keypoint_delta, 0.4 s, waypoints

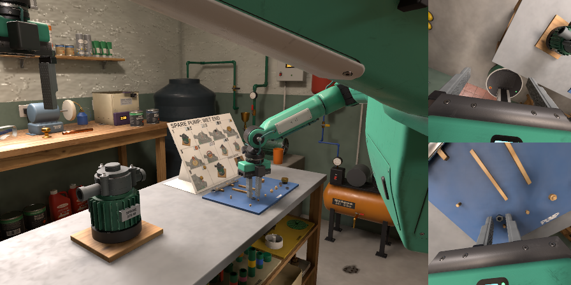R 140 414 1036, -1 100 -1, 89 1 45, 24. L -293 40 453, 0 100 0, 34 0 94, 110. Base. Camera 1265, 0 21 98, 100 1 0

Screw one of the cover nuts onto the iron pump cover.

R500508500501500500501500500 L501500500499500499499500499 B500500500
